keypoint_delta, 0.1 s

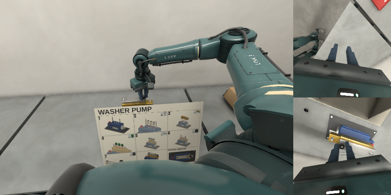R -16 411 419, 1 100 0, -81 1 -59, 21. L -541 318 115, 0 100 -1, -50 0 87, 28. Base. Head -30 45. Camera 588, 0 71 71, 100 0 0

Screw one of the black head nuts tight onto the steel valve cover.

R501500500482500514515500487 L500500500 B500500500
